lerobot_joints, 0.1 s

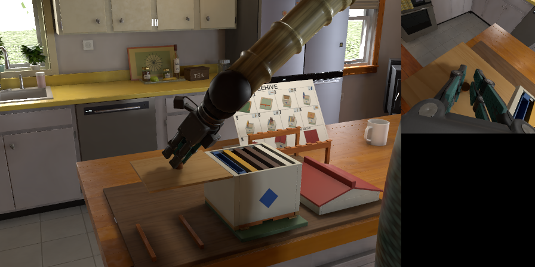R joints 130 2 59 116 67 45 100, 639 257 230, 58 33 -75, 49 -87 0, 19. Torso joints 771. Base. Camera -205 550 567, 88 -37 -30, -39 -92 -1
{"j1.pos": 130.2, "j2.pos": 2.3, "j3.pos": 59.4, "j4.pos": 115.6, "j5.pos": 66.9, "j6.pos": 44.8, "j7.pos": 99.6, "grip.pos": 17, "t1.pos": 770.6, "forward.pos": 0.0, "left.pos": 0.0, "turn_left.pos": 0.0}

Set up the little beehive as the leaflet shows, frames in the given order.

{"j1.pos": 132.2, "j2.pos": 6.6, "j3.pos": 58.7, "j4.pos": 118.0, "j5.pos": 68.4, "j6.pos": 43.8, "j7.pos": 96.7, "grip.pos": 9, "t1.pos": 770.6, "forward.pos": 0.1, "left.pos": 0.0, "turn_left.pos": 0.0}
